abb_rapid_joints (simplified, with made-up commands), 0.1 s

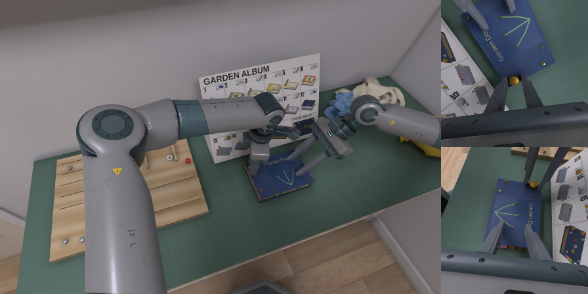R joints 62 63 -67 115 -78 67 -45, 518 -227 853, 0 58 -81, 100 0 0, 50. L joints 98 4 -106 92 98 -74 154, 557 -89 856, 0 0 -100, -93 37 0, 33. Torso joints 633. Base. Camera 223 143 1522, 54 -19 -82, -32 -95 1
T_ROB_R: MoveAbsJ [61.7,63.2,-66.8,115.1,-78.0,66.7,-45.5], v10, fine, tool0;
T_ROB_R: g_MoveTo 49.8;
T_ROB_L: MoveAbsJ [98.4,3.7,-106.0,91.6,98.1,-74.3,153.7], v10, fine, tool0;
T_ROB_L: g_MoveTo 33.1;
Set_torso [633.4];
Set_base [0.0,0.0,0.0];

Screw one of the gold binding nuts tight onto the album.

T_ROB_R: MoveAbsJ [61.5,63.1,-67.0,115.1,-78.4,66.6,-45.3], v20, fine, tool0;
T_ROB_L: MoveAbsJ [98.1,3.7,-105.5,91.4,97.8,-74.9,147.7], v20, fine, tool0;
T_ROB_L: g_MoveTo 12.1;
